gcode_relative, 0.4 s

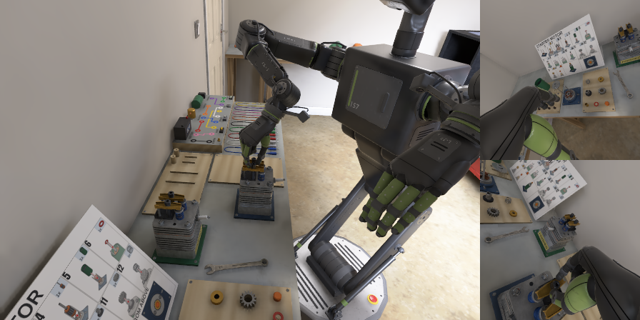R 440 -67 178, 2 0 -100, 99 10 2, 8, tips 14 31 124, 15 64 125, 7 45 65, -10 42 57, -22 41 52. L 405 344 339, 0 0 -100, -100 0 0, 96, tips 15 12 123, 21 -106 124, 4 -106 125, -13 -107 122, -28 -104 102. Base. Camera 780 530 652, -36 -74 -56, -90 43 2

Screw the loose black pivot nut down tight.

T1 G91 G1 X0.1 Y-1.2 Z2.3 A-0.6 B0.4 C35.8 S8.9
T1 M100 (thumb) -0.2 -1.0 1.0
T1 M100 (middle) 0.1 0.3 1.6
T1 M100 (ring) 0.1 -1.0 5.2
T1 M100 (little) 0.8 -3.1 2.0
T2 G91 G1 X0.2 Y-0.4 Z0.1
